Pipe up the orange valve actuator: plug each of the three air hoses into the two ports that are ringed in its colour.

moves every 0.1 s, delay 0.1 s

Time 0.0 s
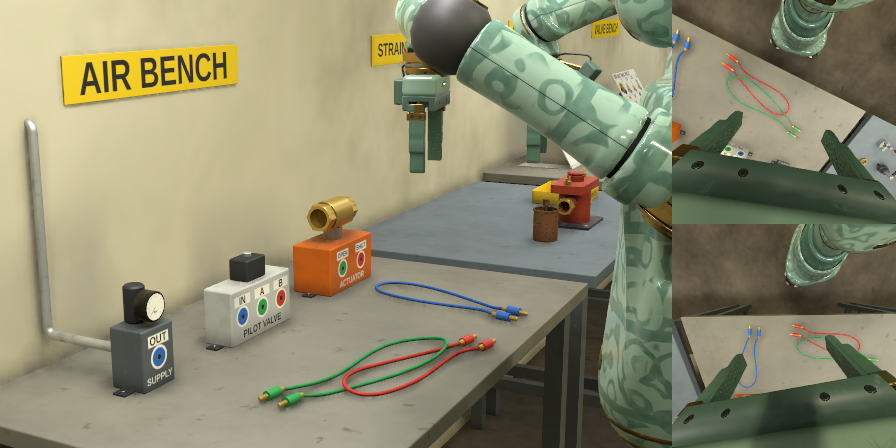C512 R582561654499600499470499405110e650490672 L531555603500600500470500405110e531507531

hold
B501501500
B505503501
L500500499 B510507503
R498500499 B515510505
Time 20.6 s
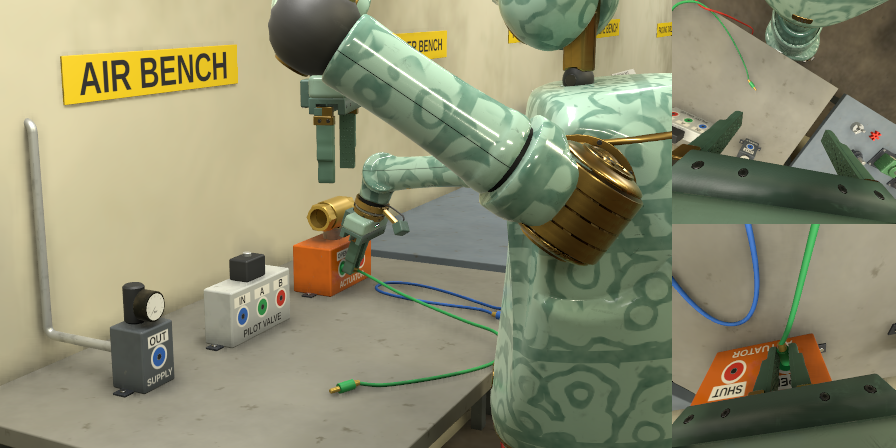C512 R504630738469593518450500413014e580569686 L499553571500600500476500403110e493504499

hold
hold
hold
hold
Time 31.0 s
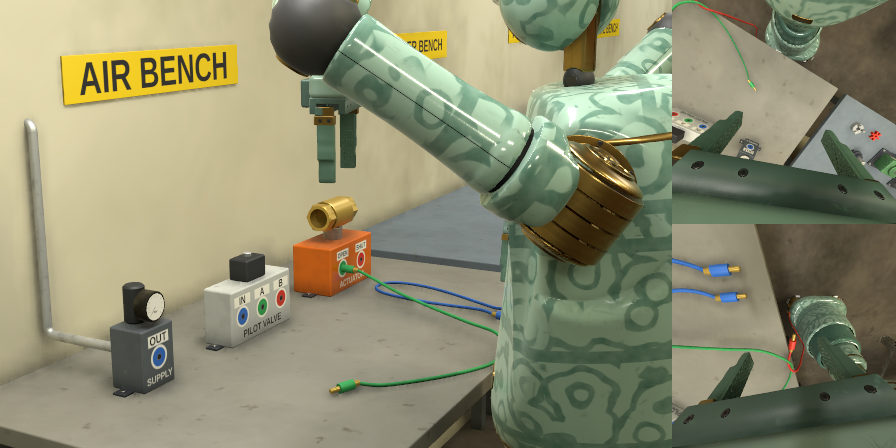C512 R582619665487597479587500450089e638514659 L499552570500600500476500403110e493504499

hold
hold
hold
hold
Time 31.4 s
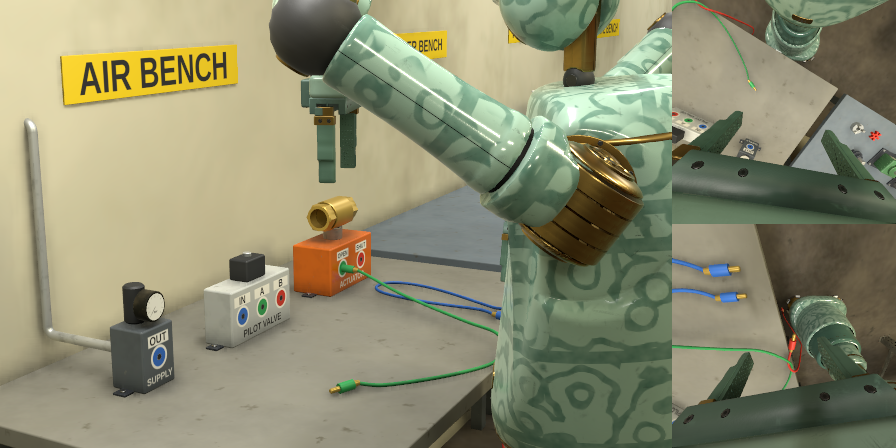C512 R582619665487597479587500450089e638514659 L499552570500600500476500403110e493504499

hold
hold
hold
hold
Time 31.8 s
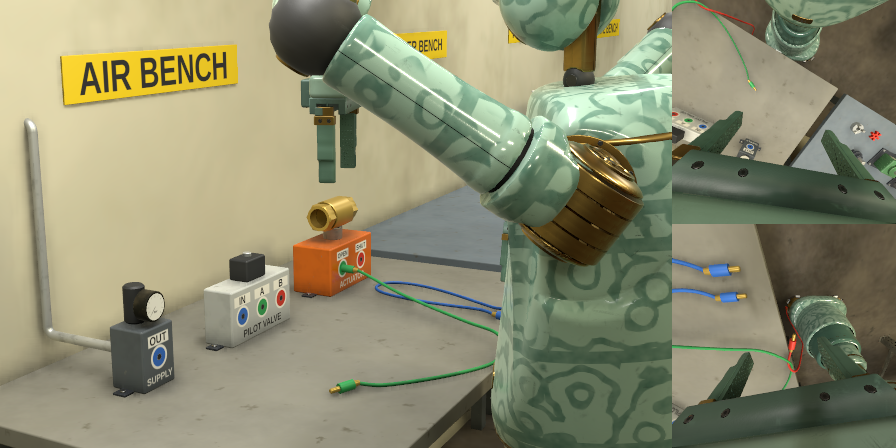C512 R582619665487597479587500450089e638514659 L499552570500600500476500403110e493504499

hold
hold
hold
hold
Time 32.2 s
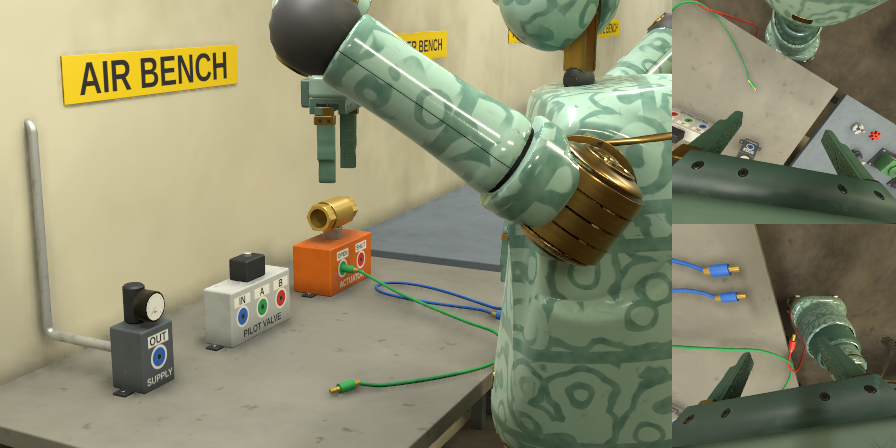C512 R582619665487597479587500450089e638514659 L499552570500600500476500403110e493504499

hold
hold
hold
hold
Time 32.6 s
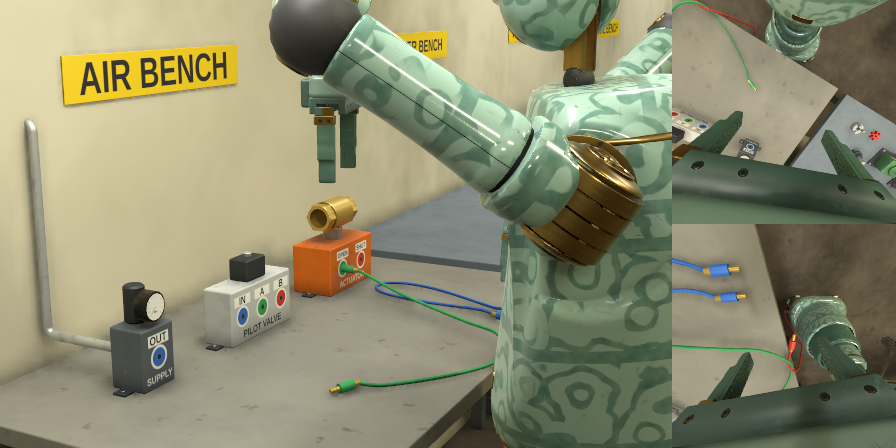C512 R582619665487597479587500450089e638514659 L499552570500600500476500403110e493504499

hold
hold
hold
hold
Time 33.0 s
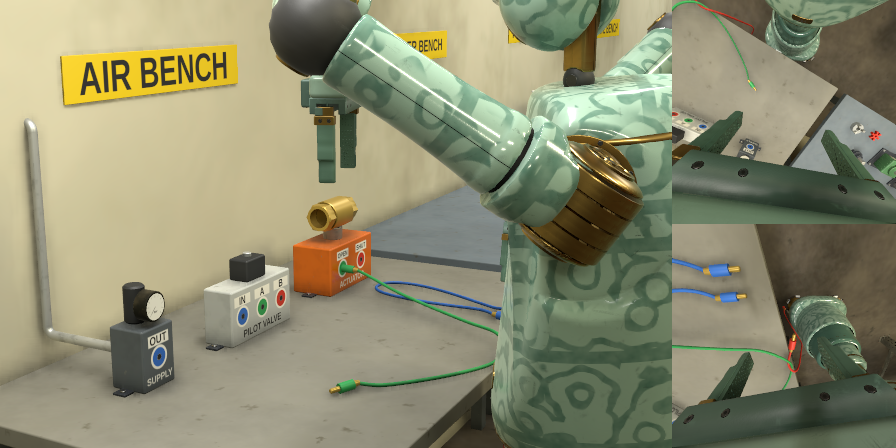C512 R582619665487597479587500450089e638514659 L499552570500600500476500403110e493504499

hold
hold
hold
hold
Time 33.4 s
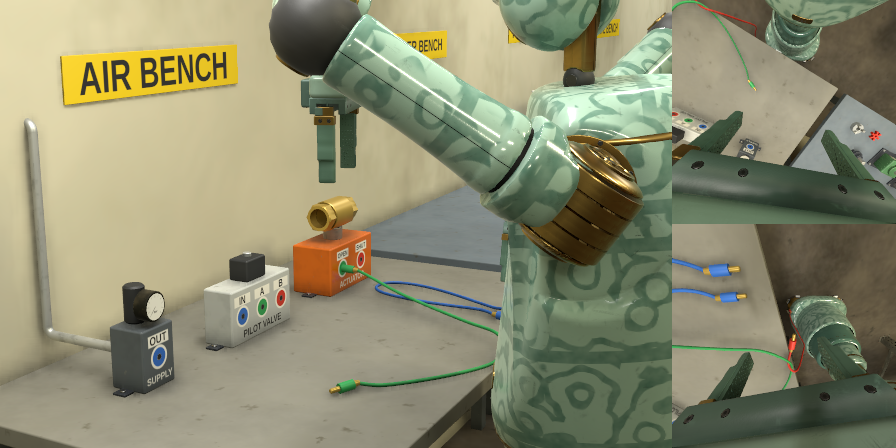C512 R582619665487597479587500450089e638514659 L499552570500600500476500403110e493504499

hold
hold
hold
hold
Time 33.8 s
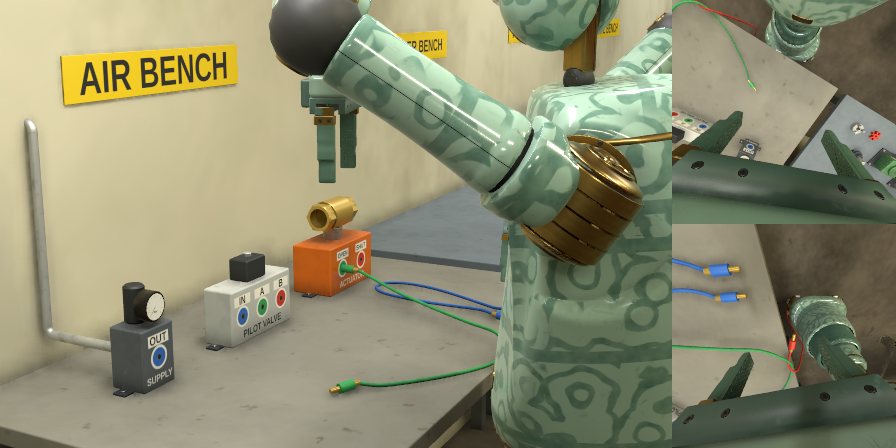C512 R582619665487597479587500450089e638514659 L499552570500600500476500403110e493504499

hold
hold
hold
hold
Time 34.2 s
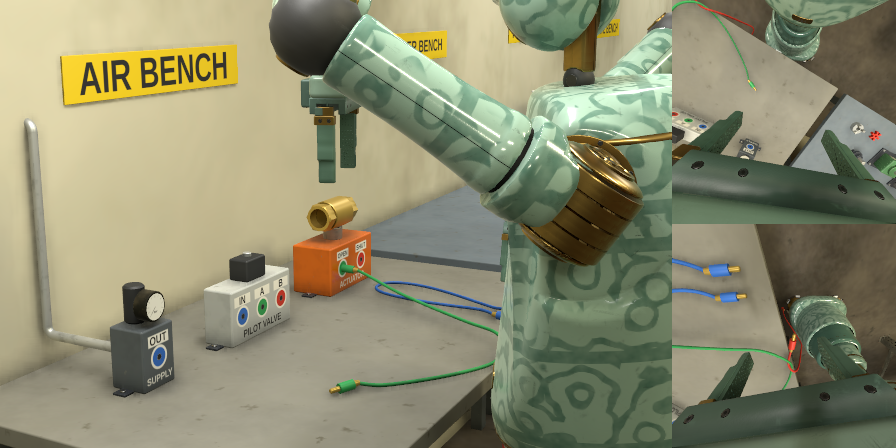C512 R582619665487597479587500450089e638514659 L499552570500600500476500403110e493504499

hold
hold
hold
hold
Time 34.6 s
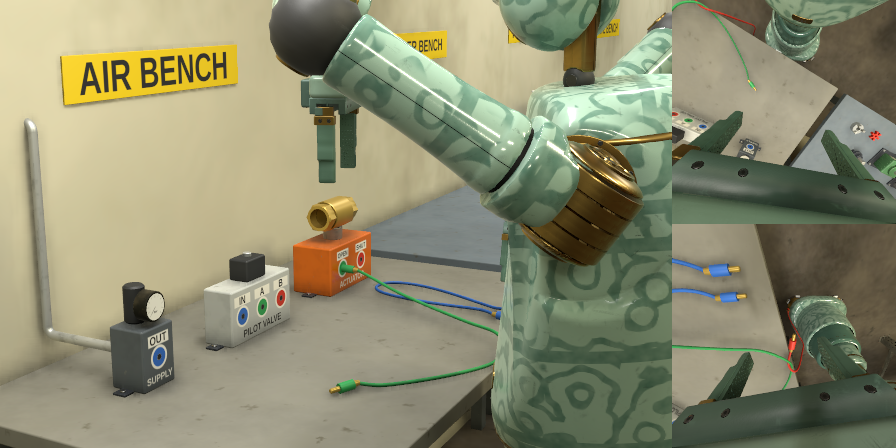C512 R582619665487597479587500450089e638514659 L499552570500600500476500403110e493504499

hold
hold
hold
hold
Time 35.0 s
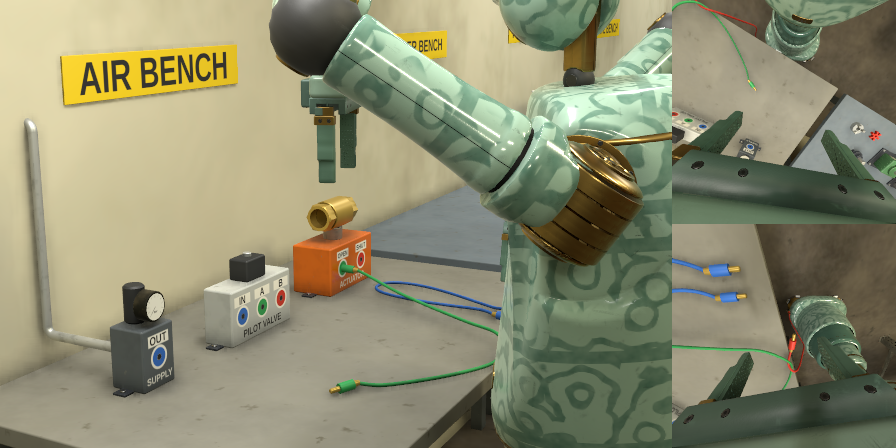C512 R582619665487597479587500450089e638514659 L499552570500600500476500403110e493504499

hold
hold
hold
hold
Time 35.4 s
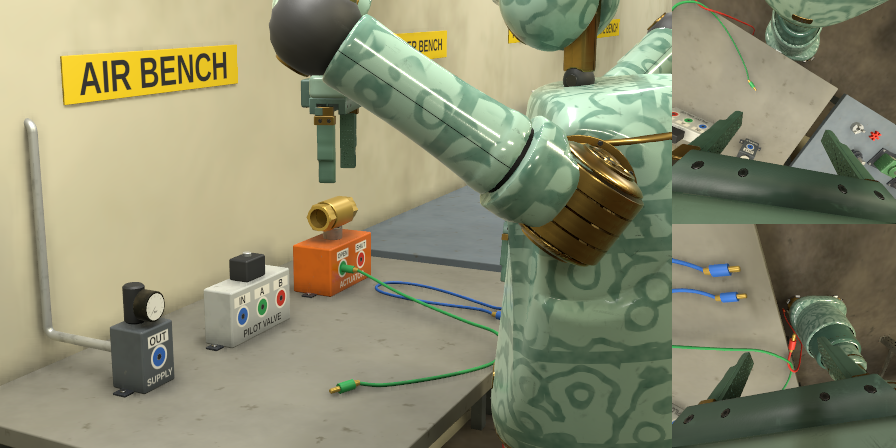C512 R582619665487597479587500450089e638514659 L499552570500600500476500403110e493504499

hold
hold
hold
hold
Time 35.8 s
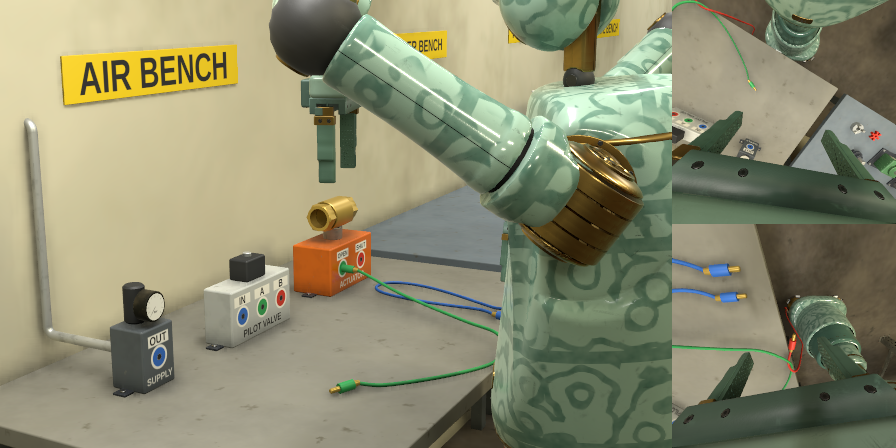C512 R582619665487597479587500450089e638514659 L499552570500600500476500403110e493504499

hold
hold
hold
hold
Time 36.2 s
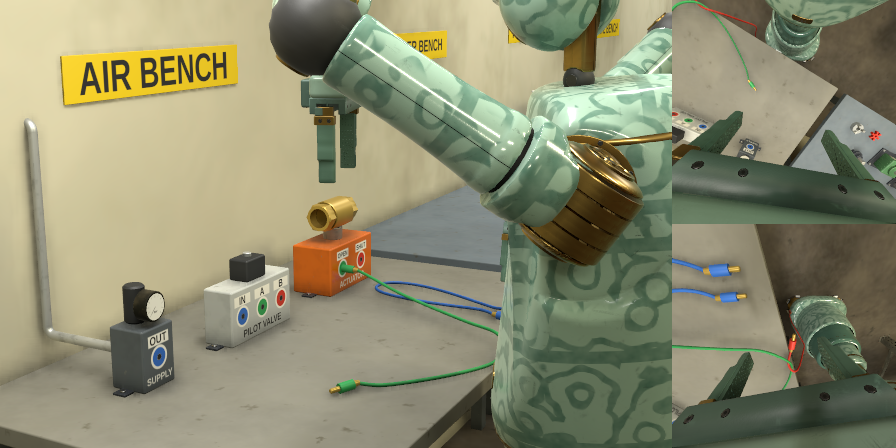C512 R582619665487597479587500450089e638514659 L499552570500600500476500403110e493504499

hold
hold
hold
hold
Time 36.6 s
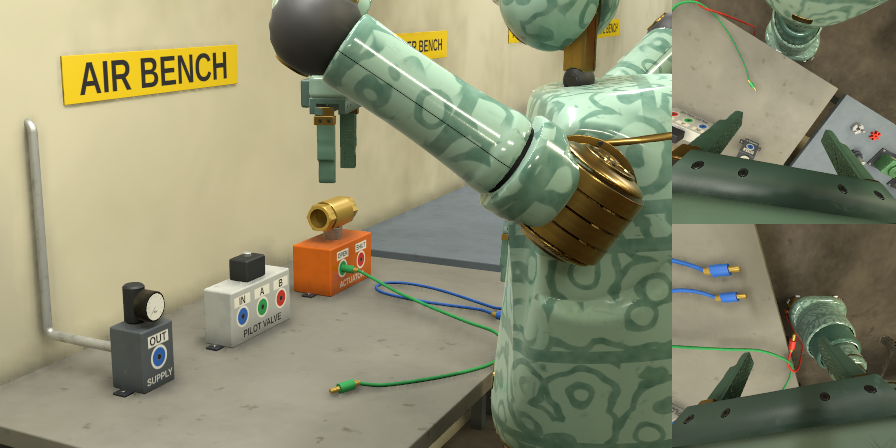C512 R582619665487597479587500450089e638514659 L499552570500600500476500403110e493504499

hold
hold
hold
hold
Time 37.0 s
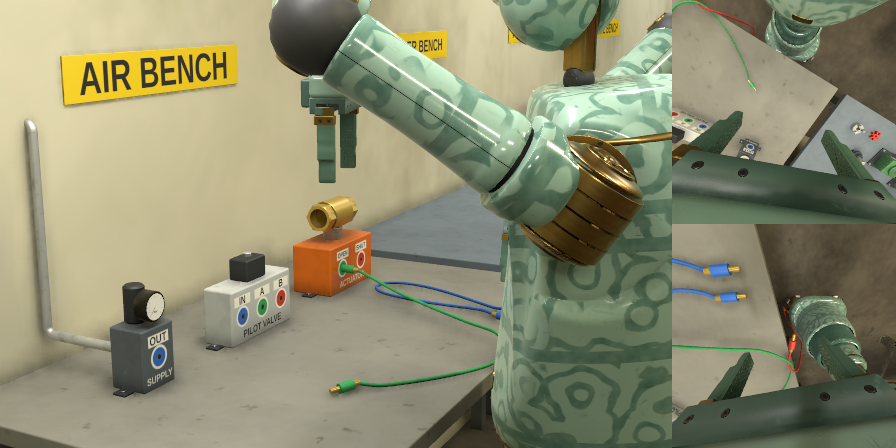C512 R582619665487597479587500450089e638514659 L499552570500600500476500403110e493504499

hold
hold
hold
hold
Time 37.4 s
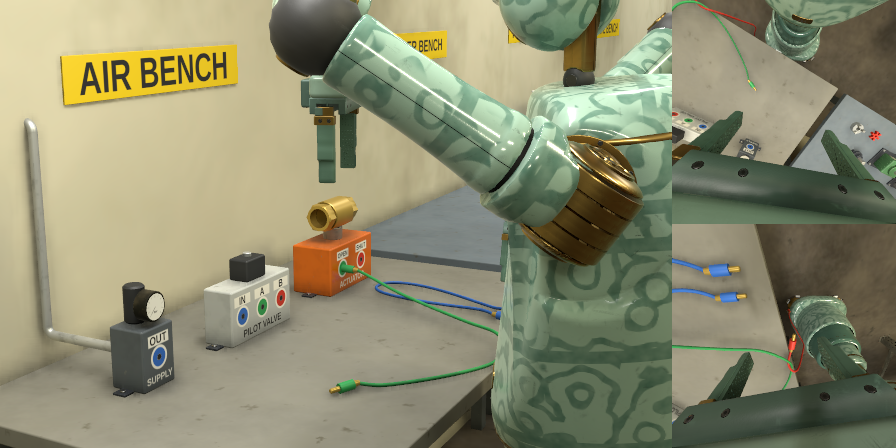C512 R582619665487597479587500450089e638514659 L499552570500600500476500403110e493504499

hold
hold
hold
hold
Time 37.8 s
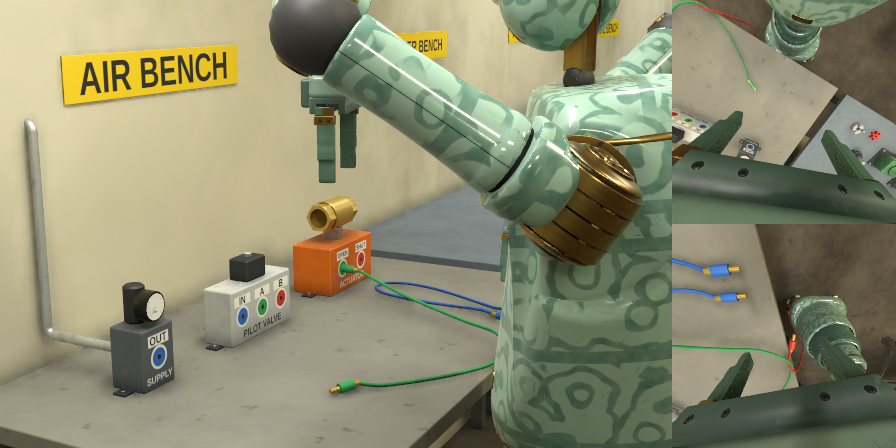C512 R582619665487597479587500450089e638514659 L499552570500600500476500403110e493504499

L492490502
L482480504
L473473506
L467470507
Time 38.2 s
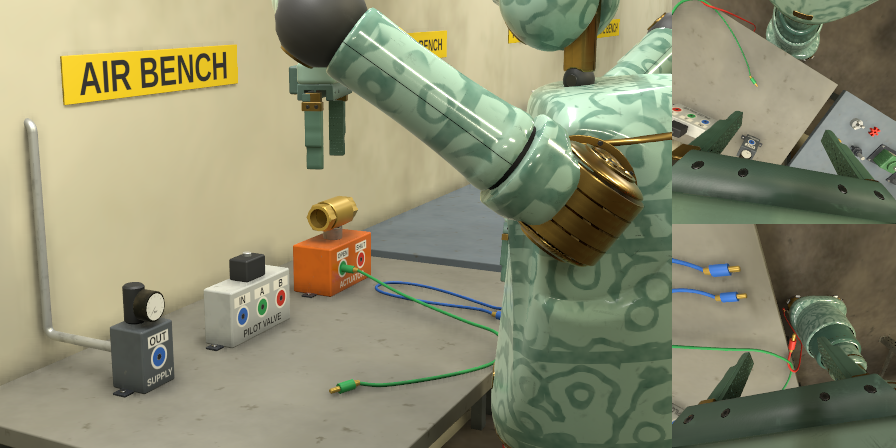C512 R582619665487597479587500450089e638514659 L490544573500600500476500403110e496501501

L462471508
L460476508
L463484508
L470491507
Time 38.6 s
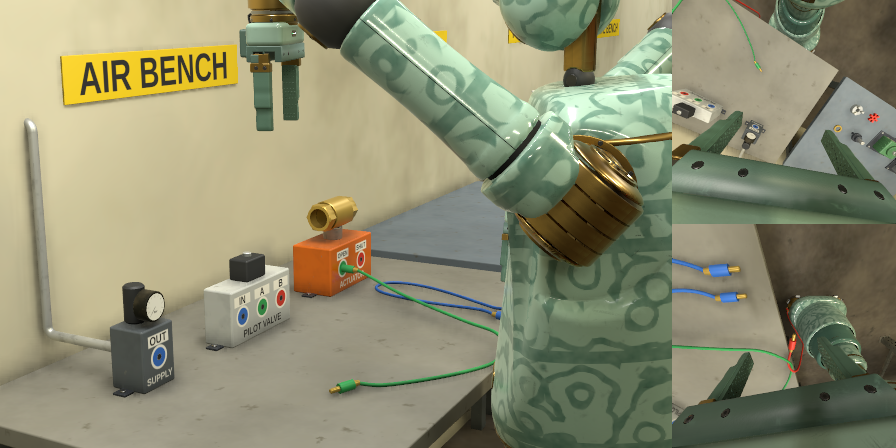C512 R582619665487597479587500450089e638514659 L476535576501600500476501403110e500498510

L479496504
L487498502
L494499501
hold
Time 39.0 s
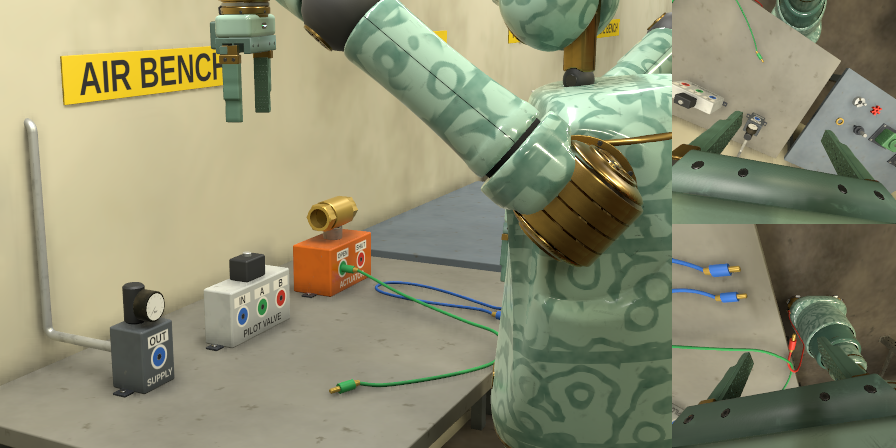C512 R582619665487597479587500450089e638514659 L470534578500600500476501403110e501500516

hold
hold
hold
B499499500
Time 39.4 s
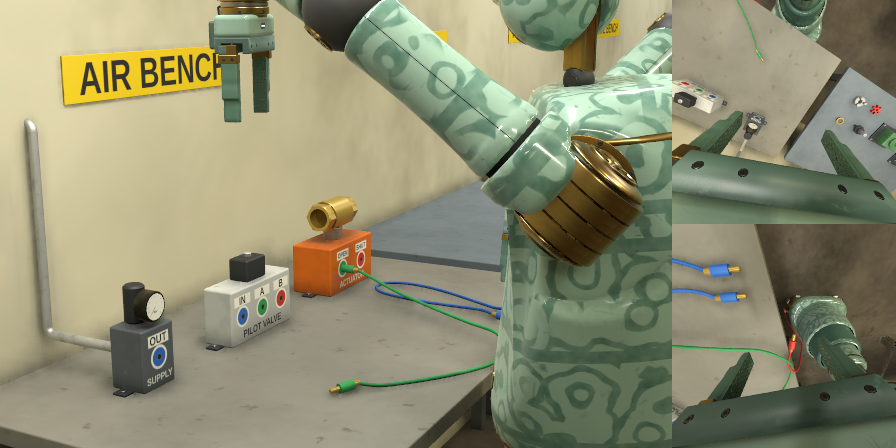C512 R582619665487597479587500450089e638514659 L470534578500600500476500403110e501500516

B494496501
B486492503
B478487504
B472483505
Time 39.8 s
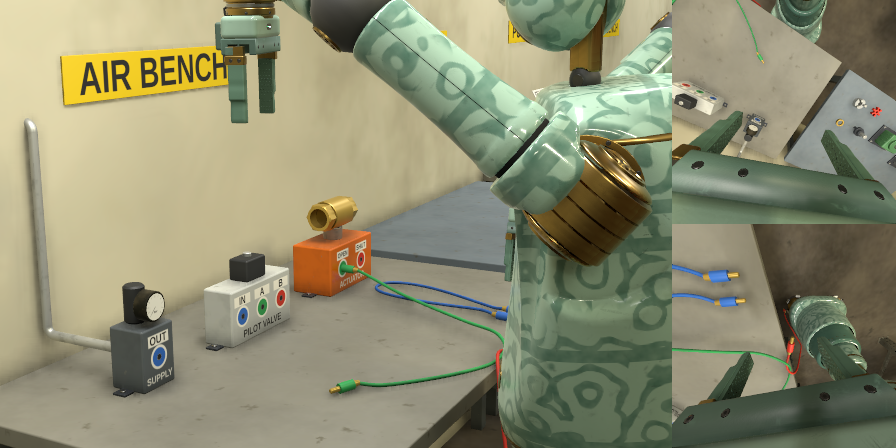C512 R587619667488597479587500451089e643514661 L475534578500600501477501403110e507500517

B468480506
B465479507
B465478507
B466479507
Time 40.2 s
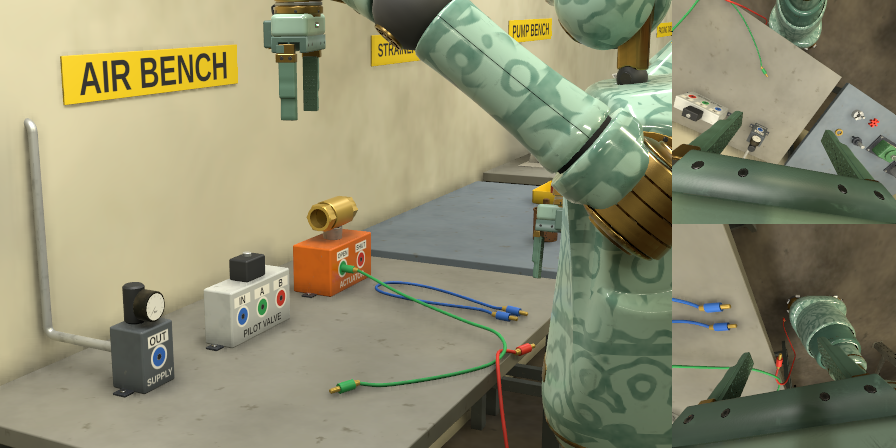C512 R602619673488597478588500452089e657514668 L491534582500600500479500402110e524500521

B470482506
B475485504
B482489503
B490494502
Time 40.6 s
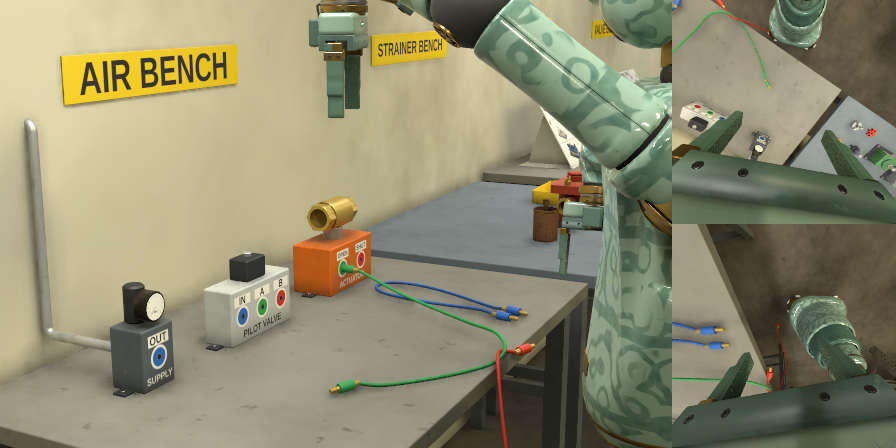C512 R612619677488597478589500454089e668514673 L504534585500600500480500402110e537500524

B496497501
L498501498500500500500 B498496501
B497493502
B494489503
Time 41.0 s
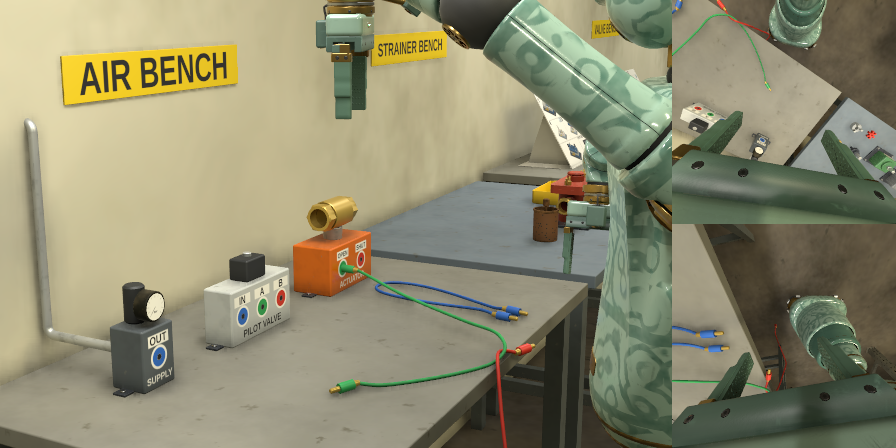C512 R613619678489597478589500454089e669514675 L504534585500600500480500402110e539499525

B492484503
B490481504
B488477506
B487474507
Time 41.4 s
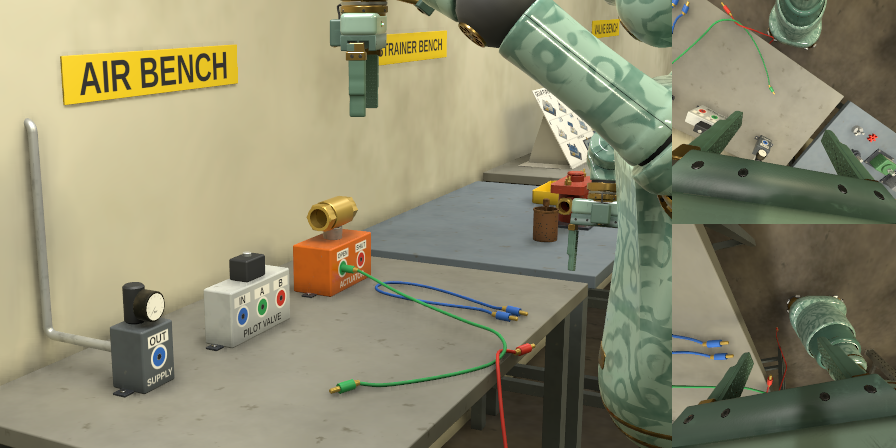C512 R618619685489597478589500455089e673514683 L510534591500600500482500402110e545499531

B486471507
B484468507
B482466508
B482464509
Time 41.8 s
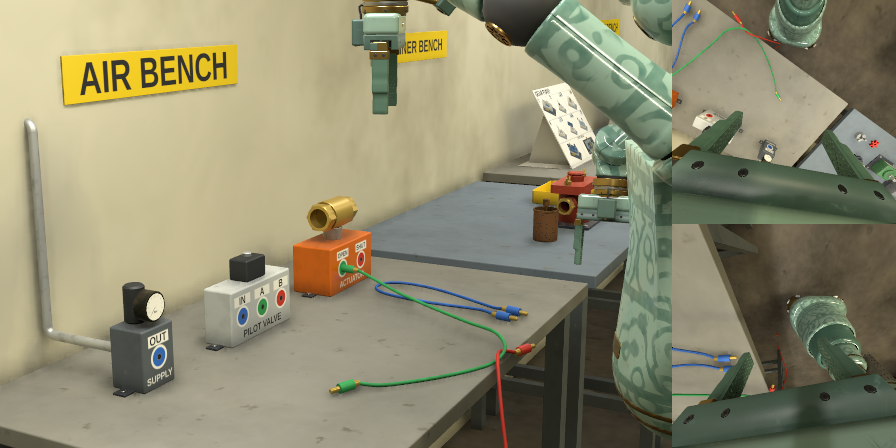C512 R625619699489597478591500457089e680514696 L520534602500600500484500401110e555499541

B482463509
B481462509
B480462509
B481462509
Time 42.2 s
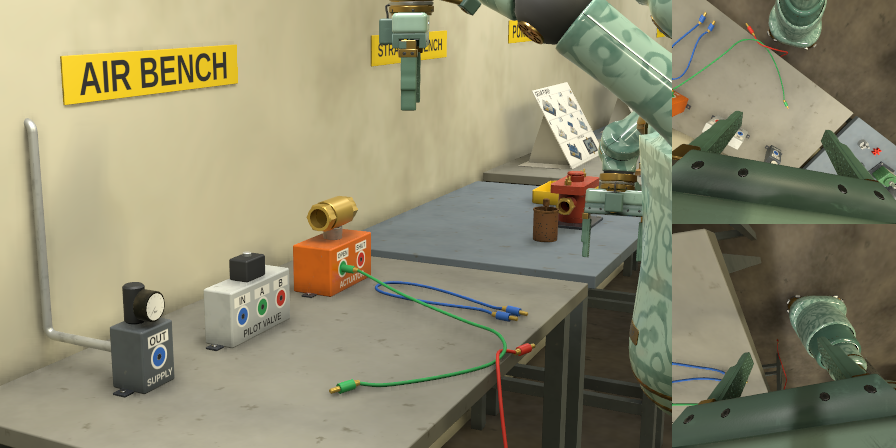C512 R632619714490597477592500460089e687514712 L530534614500600500487500401110e567499554

B481463509
B482464509
B483465509
B483467508
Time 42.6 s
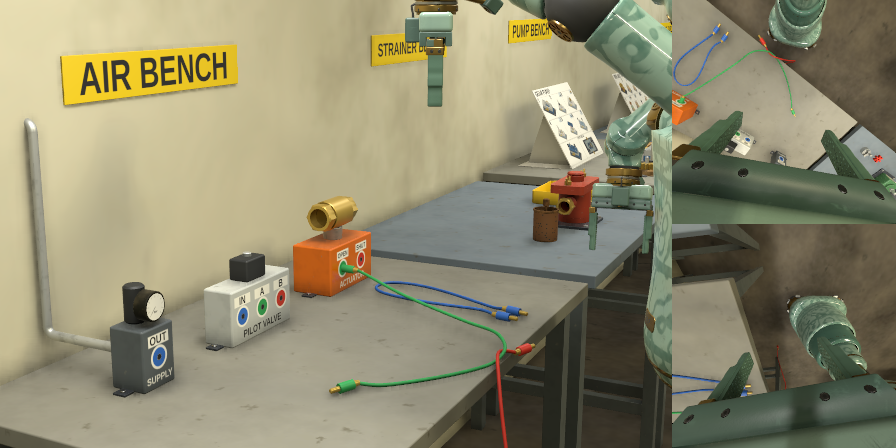C512 R638619726490597477593500462089e694514727 L538534624500600500489500401110e578499566

B484470507
B486472506
B488475506
B489479505
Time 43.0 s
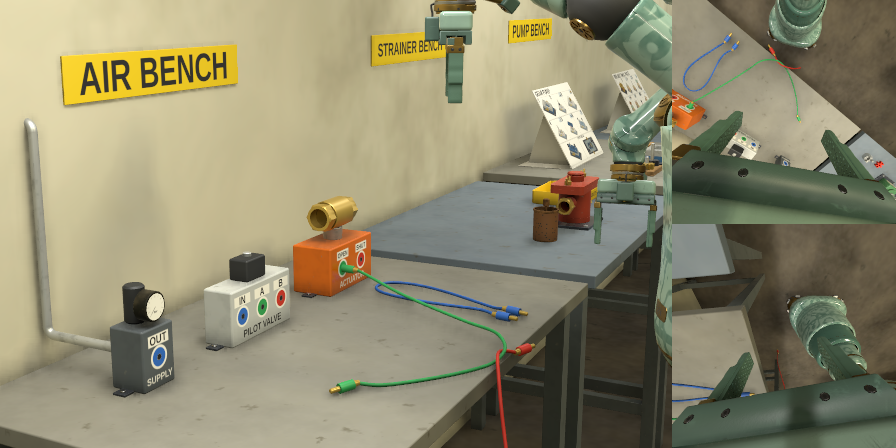C512 R643619737491597477593500464089e699514740 L546534633500600500491500400110e586499576

B491483504
B493487503
B495490503
B497494502
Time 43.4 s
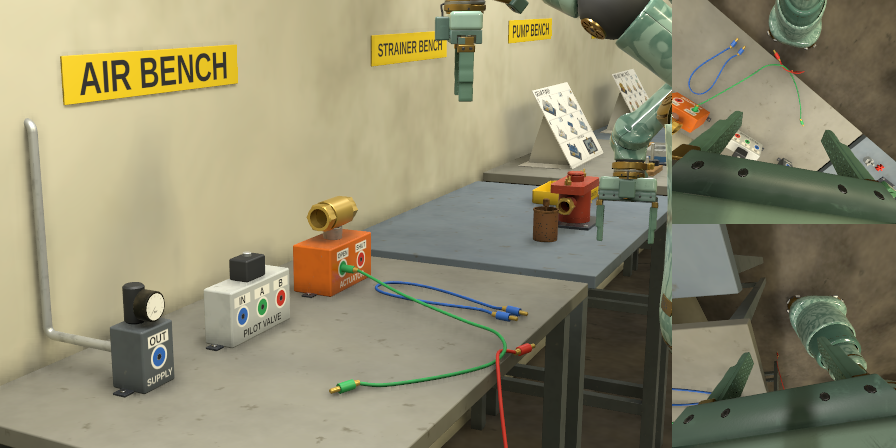C512 R646619743491597477594500465089e701514746 L549534638500600500492500400110e590499582

hold
R500499499
hold
hold
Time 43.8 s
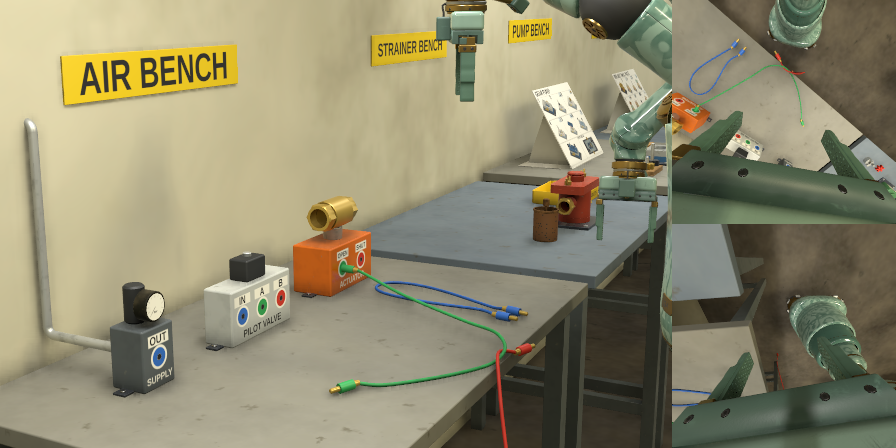C512 R646619743491597477594500465089e701514746 L549534638500600500492500400110e591499582

hold
hold
R499500500
R497501501501500501500
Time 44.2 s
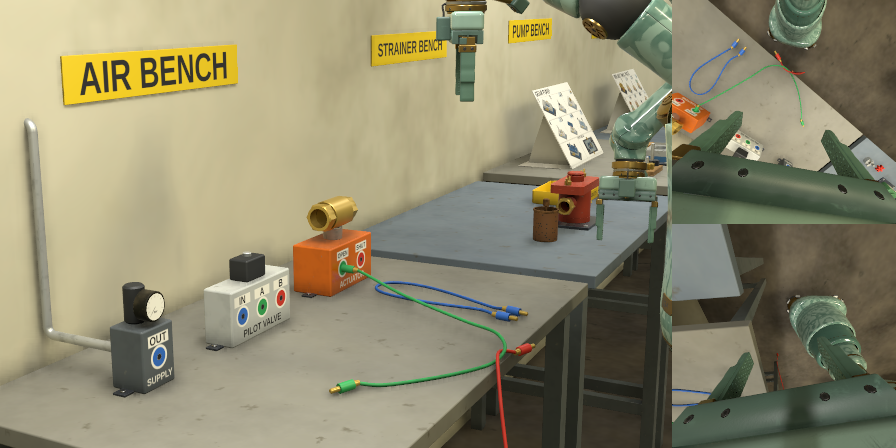C512 R646619743491597477594500465089e701514747 L549534638500600500492500400110e591499582

R493503502502499502500
R488505503502499504500
R483507504503499506500
R478508505504498507500
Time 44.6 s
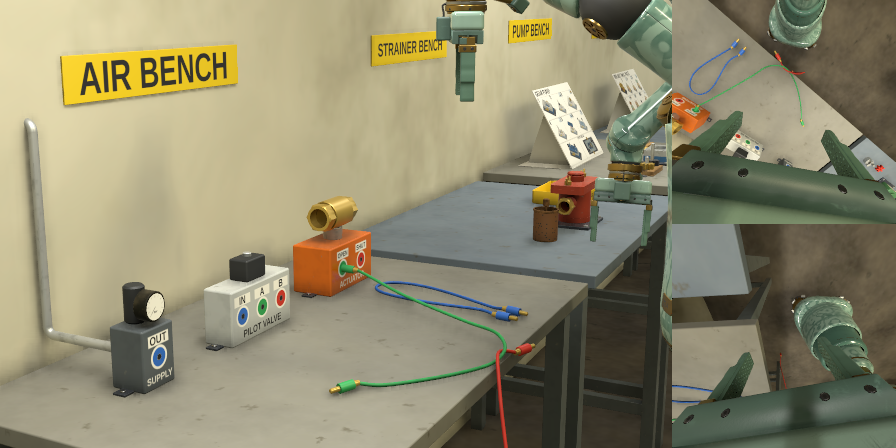C512 R641621745486597480594507466089e700517749 L549534638500600500492500400110e591499582

R472508505504498509500
R466509504504498511500
R460508502504497513500
R455507498503495515500
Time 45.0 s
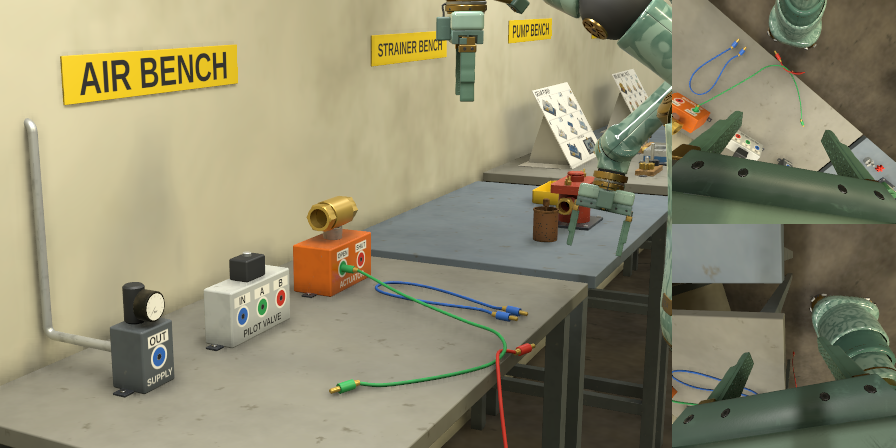C512 R626625747472595485593523471089e695523755 L549534638500600500492500400110e591499582

R449504493502494517500
R444501487501494519500
R440497480499492521500e475523516
R437491472497490523500e472523515
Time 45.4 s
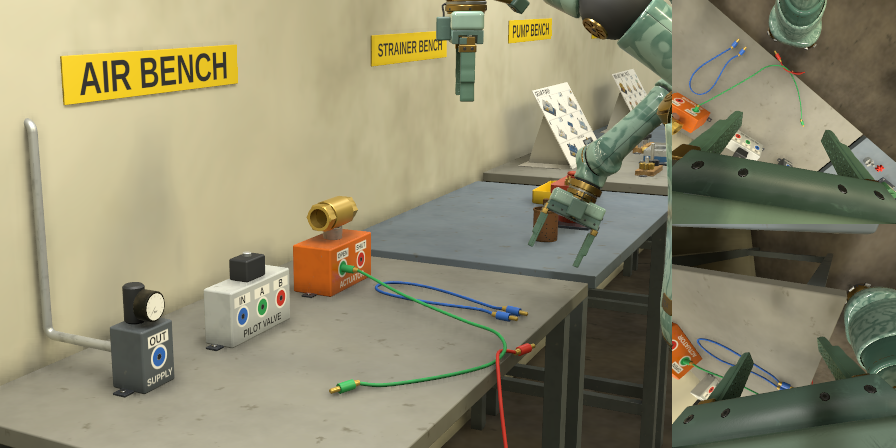C512 R602625742449584482586548480089e686534762 L549534638500600500492500400110e591499582

R438486462494488524500e470526513
R440480451492486526500e467528511
R446474441489483525500
R455469431487479524500
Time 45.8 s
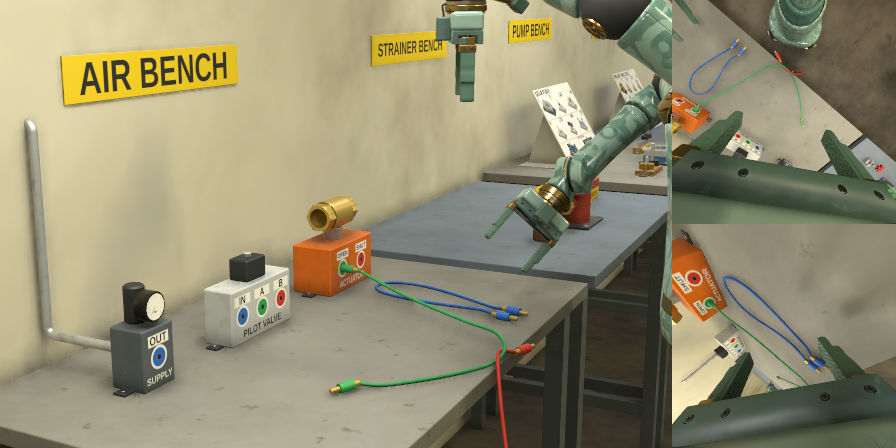C512 R577617722429558461566574489089e671545767 L549534638500600500492500400110e591500582

R466465425485476523500
R479462419484472522500
R495463415485467518500
R511465415486463516500e449519492
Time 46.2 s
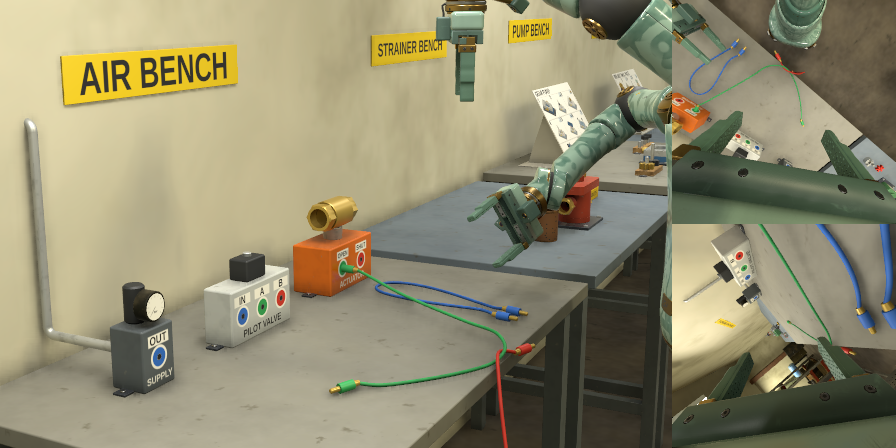C512 R567602688440524424543590494089e652556768 L549534638500600500492500400110e591499582

R526470419488461513500e447514488
R539477426491458510500e447512484
R550486435496456507500e447510479
R556495447501455506500e449509475
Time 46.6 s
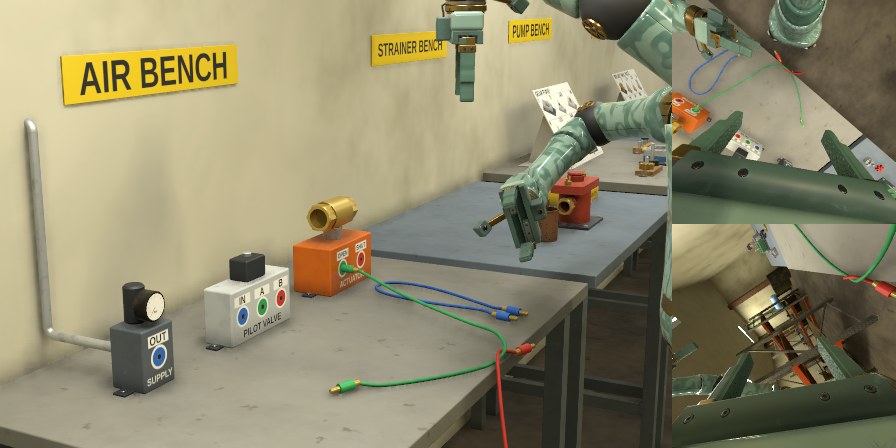C512 R581592656493507400529596504089e629561761 L549534638500600500492500400110e591499582

R558505460507455506500e450505471
R556515473513456505500e451501468
R550523486518458506500e454498465
R541528497523461507500e457496462
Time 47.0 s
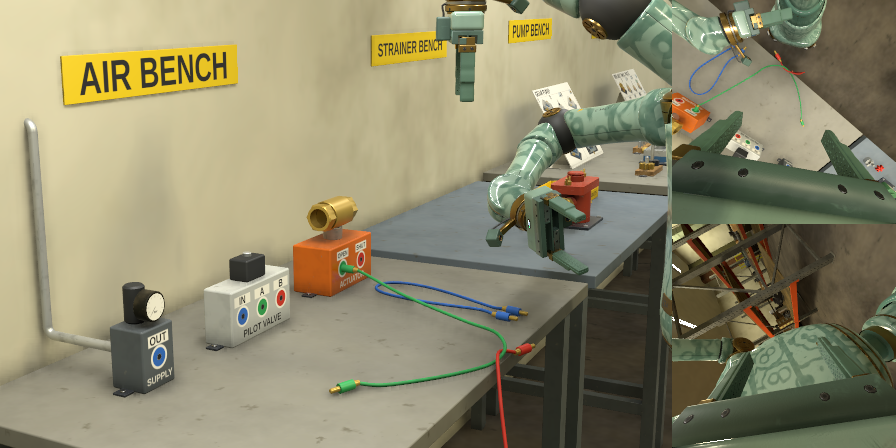C512 R605598643552525418509594534089e609563749 L549534638500600500492500400110e591500582

R529531505527465509500e461493460
R517532511529469512500e464490458
R505530514531474515500e468488457
R494527514531479518500e473488457
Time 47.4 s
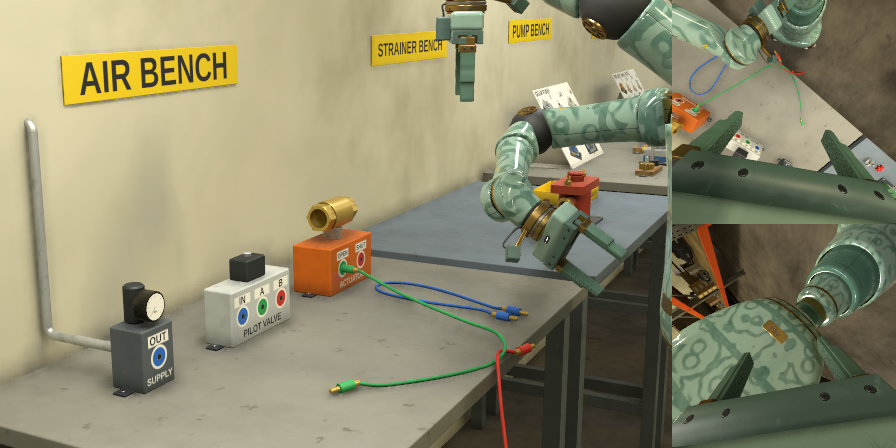C512 R613611646573560467472570566089e593559731 L549534638500600500492500400110e591500582

R485522513530483521500e477487457
R477517511529486523500e480485456
R473511507527490524500e484487458
R471506504524493525500e488488460
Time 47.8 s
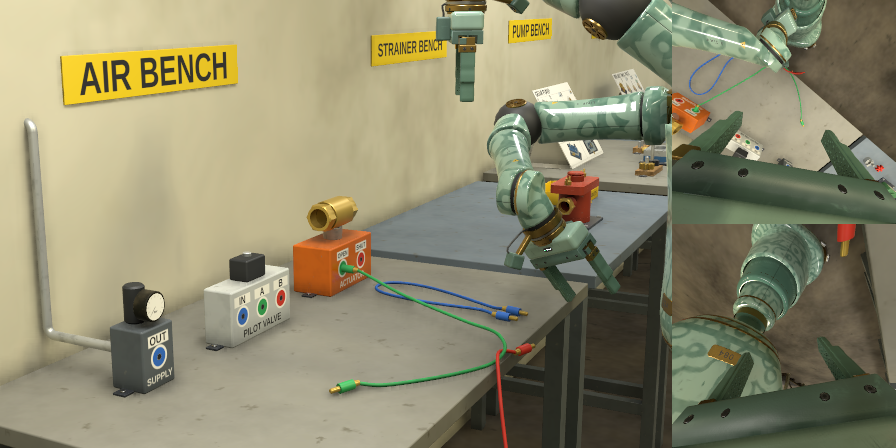C512 R603620651548586517440518578089e584554714 L549534638500600500492500400110e591499582

R471501500521496526500e491488462
R471497497518498525500e493488465
R473494495515499524500e495489467
R476493493512499523500e497490470
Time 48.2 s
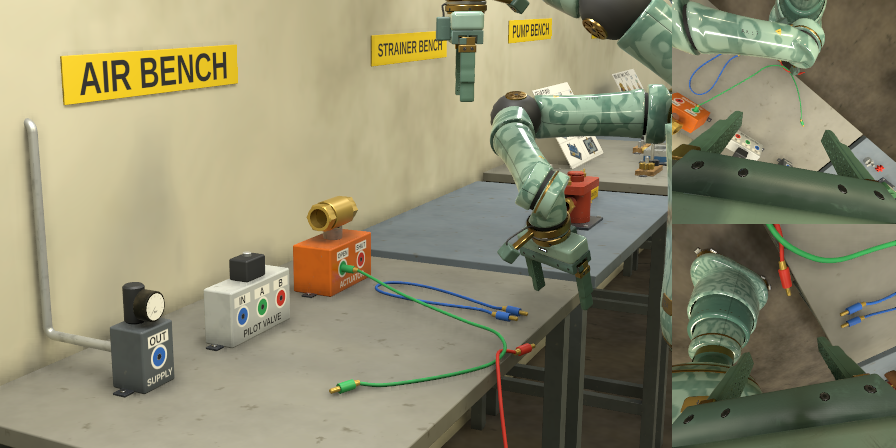C512 R592619651519590539439479577089e581549698 L549534638500600500492500400110e591500582

R480491491509500521500e499491474
R483491491507501519500e500492478
R486491492505501516500e501493481
R489493492503501514500e501495484
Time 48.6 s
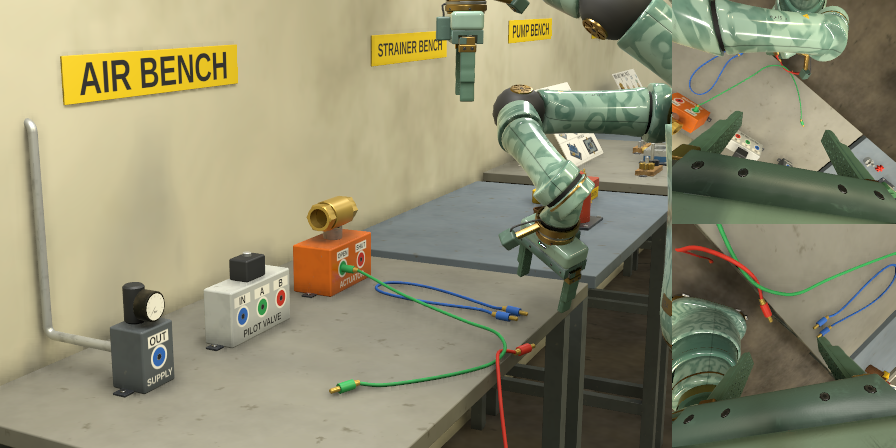C512 R584615647494587550449455573089e581545688 L549534638500600500492500400110e591499582

R492494493502500511500e501496487
R495495495502500508500e501498490
R497496497501500505500
hold
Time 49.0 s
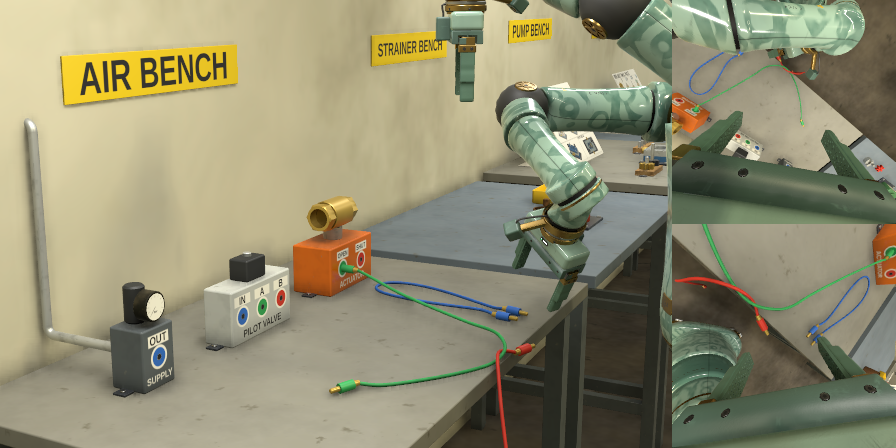C512 R581613645484584552456447572089e581544684 L549534638500600500492500400110e590499582

hold
R501516500500500500460
R501532500500500500460
R501535500500500500465e500519495
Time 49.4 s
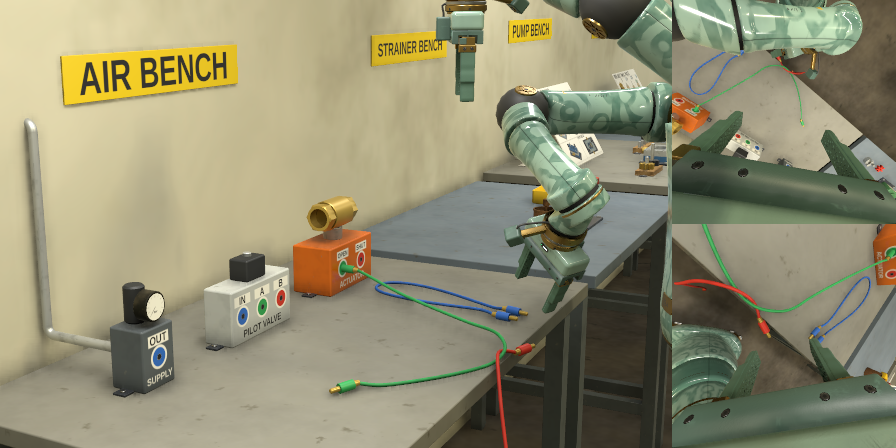C512 R581620645484584552456446572049e581549683 L549534638500600500492500400110e590499582

R501530500e501515494
R501521500
R501512500
R500506500
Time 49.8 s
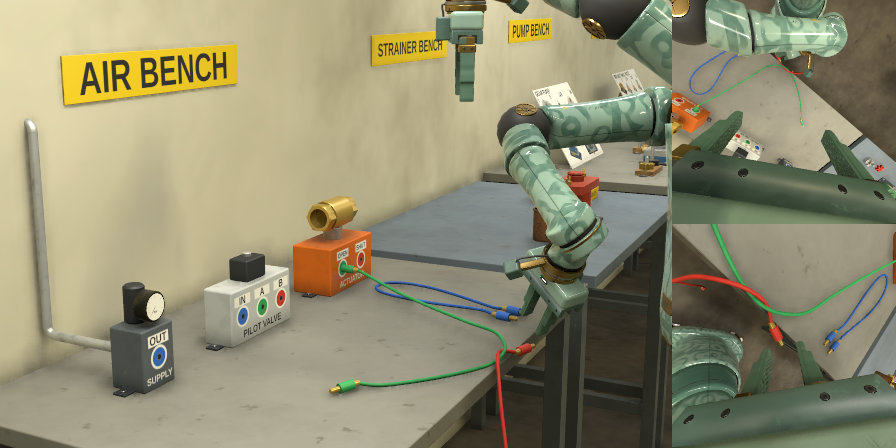C512 R581630645484584552457446572034e581554681 L549534638500600500492500400110e591499582

hold
hold
R501500500
hold
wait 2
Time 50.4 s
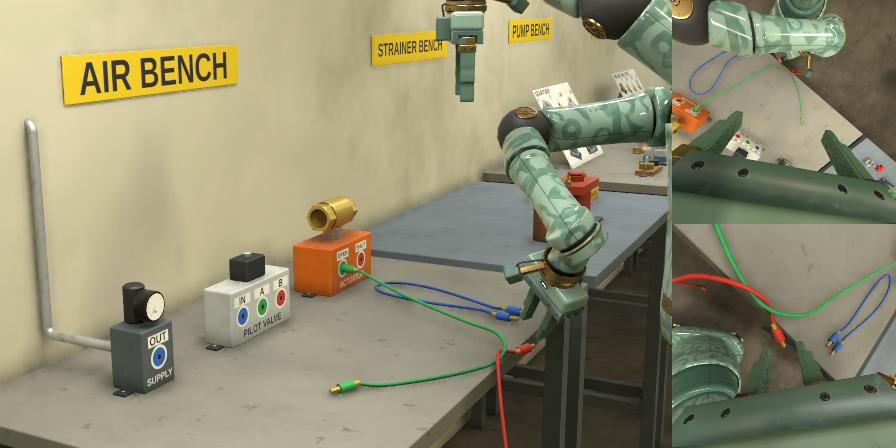C512 R581631645484584552457446572034e581555681 L549534638500600500492500400110e590499582

R500505500506499500500
R499511500512499500500
R498511499514499500500
R498509499513498501500
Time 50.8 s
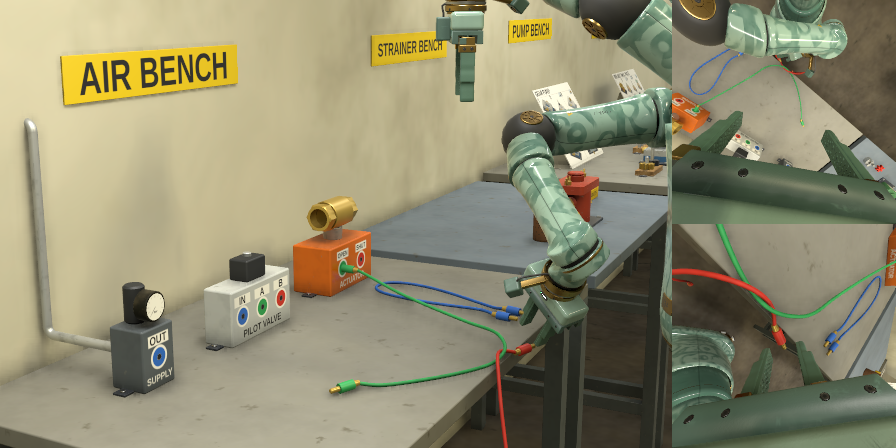C512 R581635645484576563455437564034e583556672 L549534638500600500492500400110e591499582

R499506499509498501500
R500503499505499501500
R501501500503500500500
R501501500
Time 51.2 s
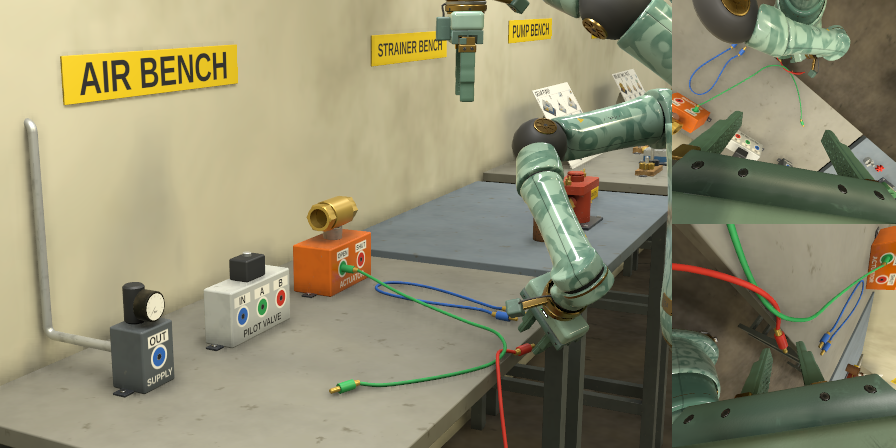C512 R580637644482569571455431556034e585558665 L549534638500600500492500400110e591499582

hold
hold
hold
R497505504500500500496
R494510507501499500500
